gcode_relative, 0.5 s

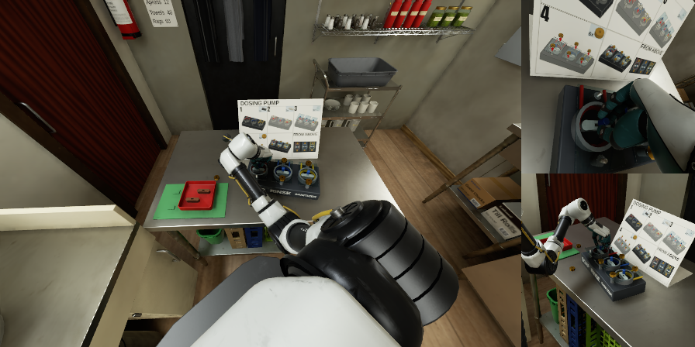R 465 -391 104, 0 0 -100, 24 -97 0, 7, tips 15 33 124, 24 56 126, 6 54 125, -10 43 56, -22 42 51. Base. Head -40 50. Camera 51 -54 682, 49 -41 -77, -64 -77 0

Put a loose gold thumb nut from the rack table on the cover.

G91 G1 X-28.2 Y36.2 Z36.0 A0.1 B0.0 C17.5 S42.4
M100 (thumb) 0.0 -13.4 0.1
M100 (index) 0.0 17.7 -0.1
M100 (middle) 0.0 19.3 0.0
M100 (ring) 0.2 -2.5 6.1
M100 (little) -0.8 -1.4 4.5
